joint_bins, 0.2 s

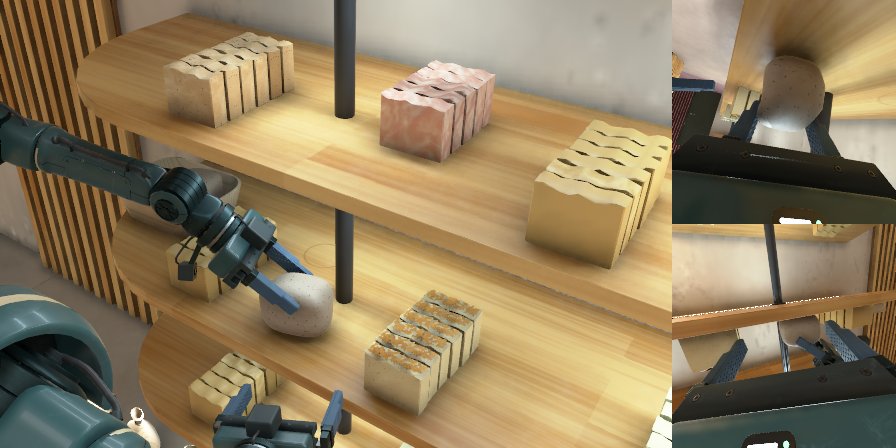R joints 28 79 -85 134 -64 -47 113, 382 -222 977, 91 36 -20, -38 92 -11, 110. L joints 86 15 -100 88 79 -28 11, 512 -135 1027, 28 -73 -63, 93 37 -2, 60. Torso joints 471. Camera -114 -639 1653, 69 48 -54, 57 -82 0

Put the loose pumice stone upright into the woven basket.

128 128 128 128 128 128 128 255 130 133 129 137 114 128 144 126 128
